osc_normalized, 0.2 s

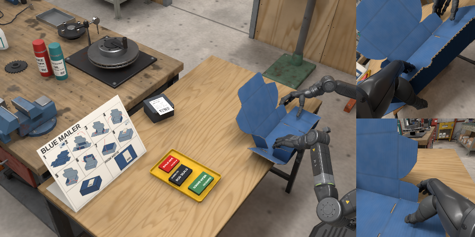R 588 -175 835, 5 64 -76, 100 -7 0, 81, tips 15 -1 125, 21 94 126, 4 96 126, -13 95 121, -28 96 107. L 479 77 814, 5 -1 -100, -96 27 -5, 96, tips 15 7 123, 21 -106 124, 4 -106 125, -13 -107 122, -28 -104 102. Base. Camera 208 1316 2093, 43 -60 -68, -81 -59 0

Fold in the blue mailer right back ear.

[-0.129, 0.086, 0.064, 0.001, 0.000, -0.072, -0.59, 0.000, 0.000, 0.000, 0.000, 0.000, 0.000, 0.000, -0.007, 0.000, 0.000, -0.012, 0.000, 0.003, -0.009, 0.002, 0.000, 0.000, 0.000, 0.000, 0.000, 0.000, -0.74, 0.000, 0.000, 0.000, 0.000, 0.000, 0.000, 0.000, 0.000, 0.000, 0.000, 0.000, 0.000, 0.000, 0.000, 0.000, 0.000, 0.000, 0.000]
